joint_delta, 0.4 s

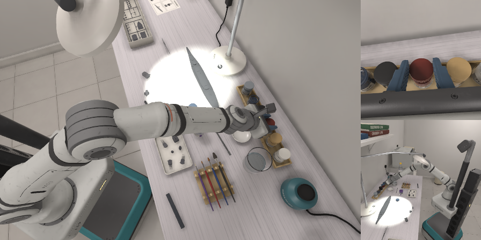R joints -45 51 76 88 -3 94, 659 575 68, 60 53 -60, 66 -75 0, 38. Torso joints 350. Camera 515 190 718, -23 36 -91, 90 43 -6

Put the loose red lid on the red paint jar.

R457527457649334486490
